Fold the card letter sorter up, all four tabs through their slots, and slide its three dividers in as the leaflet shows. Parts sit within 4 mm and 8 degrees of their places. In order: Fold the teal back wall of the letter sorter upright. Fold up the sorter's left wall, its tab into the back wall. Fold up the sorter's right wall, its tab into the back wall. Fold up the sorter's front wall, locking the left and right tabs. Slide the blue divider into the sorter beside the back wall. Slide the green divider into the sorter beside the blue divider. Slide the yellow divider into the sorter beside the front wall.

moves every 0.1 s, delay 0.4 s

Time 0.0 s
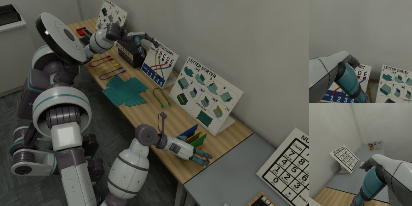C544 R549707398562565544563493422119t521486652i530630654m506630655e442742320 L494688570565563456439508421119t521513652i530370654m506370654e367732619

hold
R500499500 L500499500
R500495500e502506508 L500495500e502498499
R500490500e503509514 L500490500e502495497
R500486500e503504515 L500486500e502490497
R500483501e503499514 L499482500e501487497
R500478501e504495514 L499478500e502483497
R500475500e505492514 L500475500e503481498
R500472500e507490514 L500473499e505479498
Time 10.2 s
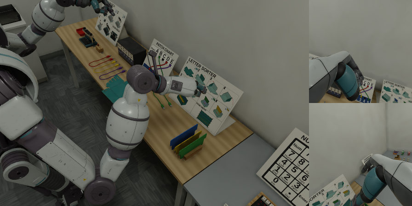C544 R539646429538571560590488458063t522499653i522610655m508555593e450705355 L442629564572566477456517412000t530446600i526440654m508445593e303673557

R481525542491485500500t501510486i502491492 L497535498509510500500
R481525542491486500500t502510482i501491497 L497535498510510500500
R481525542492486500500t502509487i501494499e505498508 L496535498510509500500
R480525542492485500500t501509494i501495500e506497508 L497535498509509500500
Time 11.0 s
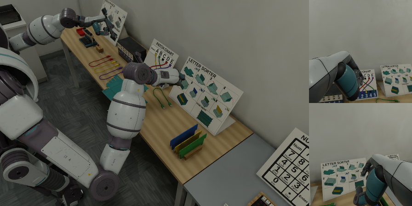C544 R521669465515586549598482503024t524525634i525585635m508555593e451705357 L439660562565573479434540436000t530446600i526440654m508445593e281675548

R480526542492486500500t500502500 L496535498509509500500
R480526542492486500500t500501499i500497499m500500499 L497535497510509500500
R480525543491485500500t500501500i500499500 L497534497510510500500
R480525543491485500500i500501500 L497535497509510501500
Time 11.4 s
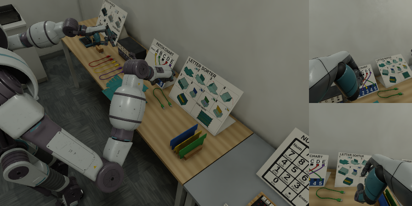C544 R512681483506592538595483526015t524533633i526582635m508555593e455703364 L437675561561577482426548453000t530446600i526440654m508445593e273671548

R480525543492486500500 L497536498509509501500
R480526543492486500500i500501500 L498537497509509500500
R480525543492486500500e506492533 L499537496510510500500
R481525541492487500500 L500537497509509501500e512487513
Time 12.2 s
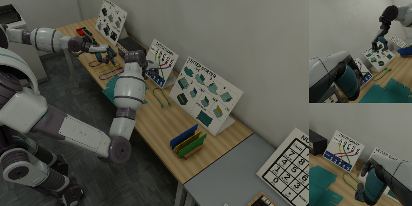C544 R495704519496599511575496566013t524535633i526582635m508555592e460699390 L435707559556582490417555491000t530446600i526440654m508445593e272655557

R486535538495491500500 L516535490505504500500e518532486
R490536536497494500500 L520530490e521526490
R493543531498497500500 L521529489e522522492
R497540526 L520523490501500500500
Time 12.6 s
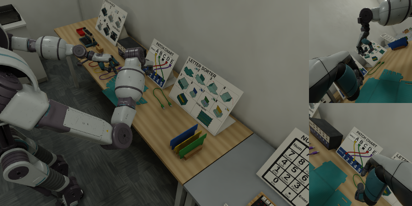C544 R487716535495600499562504578013t524535633i526582635m508555592e460696405 L438723556554584492416555505000t530446600i526440654m508445593e276666553

R499531519 L515517491
R499522512 L509512494
R500510506 L504505497
hold
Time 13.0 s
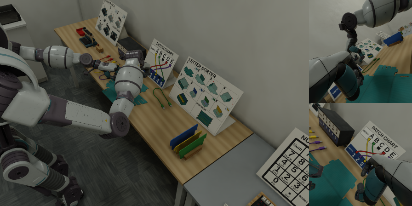C544 R483733550495600492555509583013t524535633i526582635m508555592e456694418 L446736552554584494417555509000t530446600i526440654m508445593e285678547

R500500500501499500500
hold
R500501500500500500500
R500500500 L499503499
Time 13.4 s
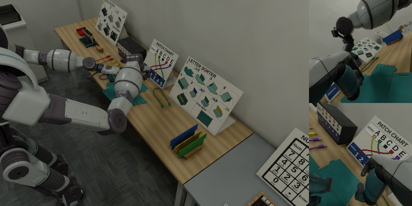C544 R483741554495600493555509583013t524535633i526582635m508555592e452694423 L450740549554584494417555510000t530446600i526440654m508445593e290683545

L496511495
L494519492500499500500
L494522491
L496520494500499500500
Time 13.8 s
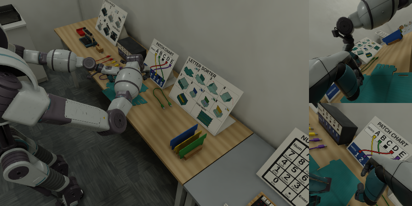C544 R483741554495600493555508583013t524535633i526582635m508555592e452694423 L450740549554584494417554510000t530446600i526440654m508445593e290683545

L498518497
L499513499
hold
L500501500
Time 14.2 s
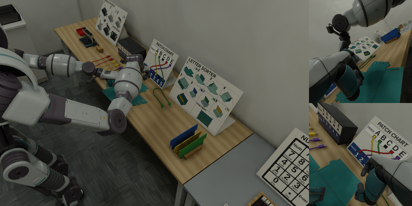C544 R483741554495600493555508583013t524535633i526582635m508555592e452694423 L448748546554584494417554509000t530446600i526440654m508445593e289687541

hold
hold
L500501500
L500504500
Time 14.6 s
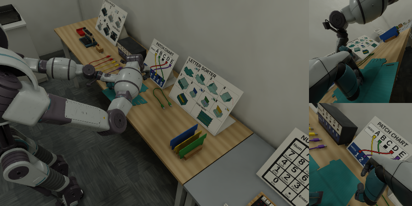C544 R483741554495600493555508583013t524535633i526582635m508555592e452694423 L447752546554584495417554508000t530446600i526440654m508445593e289691537

L500506500
L500506500
hold
hold
L501504497
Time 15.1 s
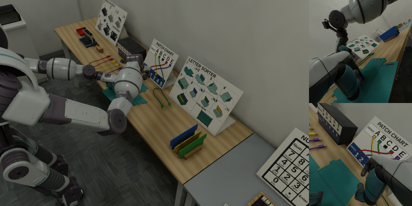C544 R483741554496600493555508583013t524535633i526582635m508555592e452694423 L447753546554584495417554508000t530446600i526440654m508445593e289692536

L504504490
L507504483i500501500
L509504479
L509503478i500502499
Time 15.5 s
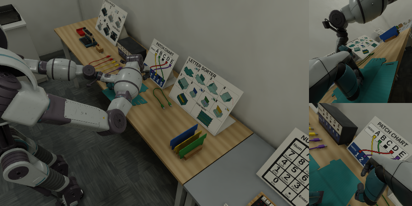C544 R483741554496600493555508583013t524535633i526582635m508555592e452694423 L447753546554584495417555508000t530446600i526440654m508445593e289692535

L508503479
L506503484i501503499
L503504490
Li501506498
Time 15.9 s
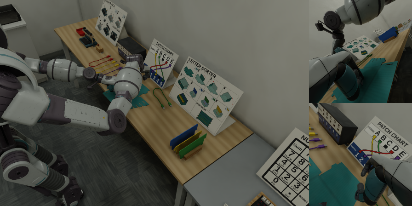C544 R483741554496600493555508583013t524535633i526582635m508555592e452694423 L450753539554584495417555508000t530446600i526439654m508445593e290691538

Li500504499
hold
Li501504499
L500507499
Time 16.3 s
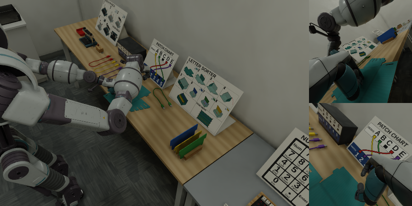C544 R483741554496600493555508583013t524535633i526582635m508555592e452694423 L452753534554584495417555508000t530446600i526439654m508445593e292691538

L500510499
L499512498
L499513498i500503499
L500513498
L501514499i500505498
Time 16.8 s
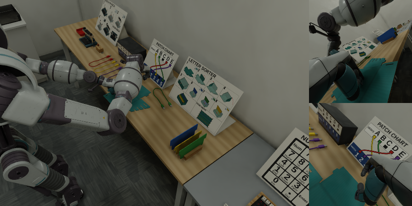C544 R483741554496600493555508583013t524535633i526582635m508555592e452694423 L452753534555584495417555508000t530446600i526440654m508445593e292691538

L503514500
L504514501i501506498
Li501506498
Li501506498
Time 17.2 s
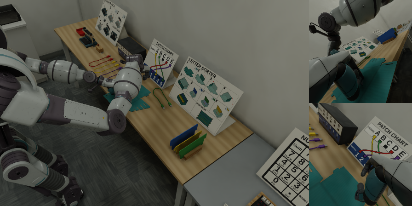C544 R483741554496600493555508583013t524535633i526582635m508555592e452694423 L452753534555583495417555508000t530446600i525439654m508445593e292690539

Li501505498
hold
R504504502
R507512502 Li500503499
